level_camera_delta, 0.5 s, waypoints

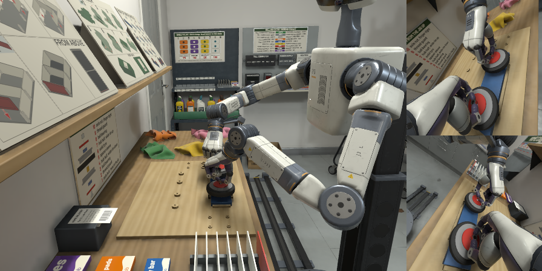R 46 453 1051, 0 100 0, -19 0 -98, 2, tips 17 34 106, 19 57 108, 7 45 63, -10 43 57, -22 41 51. L 47 452 902, 0 100 0, 74 0 -68, 3, tips 17 -34 106, 19 -57 108, 6 -45 63, -10 -42 57, -22 -42 51. Base. Camera 522, -1 29 96, 100 2 0

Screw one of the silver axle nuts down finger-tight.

R503500503501596501498t501511494i502488493m500500500r500500499l501500500 L501500501499595500498t501489494i502513492m500501500r500499499l501501500 B500499500
